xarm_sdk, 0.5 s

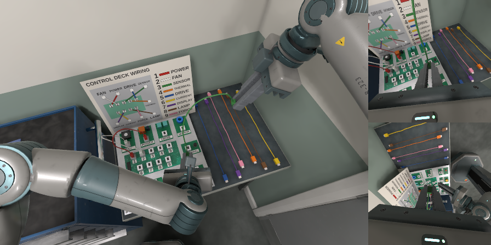R 625 -362 385, 4 36 -93, -99 11 0, 15. L 553 -215 175, 71 -2 -70, -1 -100 1, 11. Base. Camera 334 -225 805, 49 2 -87, -4 -100 -5
right.set_servo_cartesian([625.4, -362.5, 384.7, 179.8, 21.1, -96.6])
right.set_gripper_position(98)
left.set_servo_cartesian([553.3, -215.3, 175.2, 178.9, -45.2, 0.2])
left.set_gripper_position(71)
base.move(0.0, 0.0, 0.0)

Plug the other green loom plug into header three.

right.set_servo_cartesian([685.2, -326.3, 255.5, 179.9, 30.4, -86.5])
right.set_gripper_position(3)
left.set_servo_cartesian([586.1, -103.3, 124.1, 179.9, -44.5, 12.4])
left.set_gripper_position(0)
base.move(-0.2, 0.2, 0.0)
